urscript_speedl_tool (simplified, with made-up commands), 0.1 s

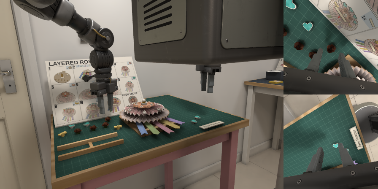R 263 156 726, 0 100 0, 21 0 -98, 38. L -158 222 718, 0 100 0, 55 0 84, 40. Base. Camera 279, -1 22 97, 100 5 0

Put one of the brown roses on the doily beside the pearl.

right: speedl(in_tool([0.000, 0.000, 0.000, 0.00, 0.00, 0.00]), a=5)
right: rq_move(168)
left: speedl(in_tool([0.002, 0.004, 0.048, 0.00, 0.00, 0.00]), a=5)
left: rq_move(162)
set_base([0.000, 0.000, 0.00])
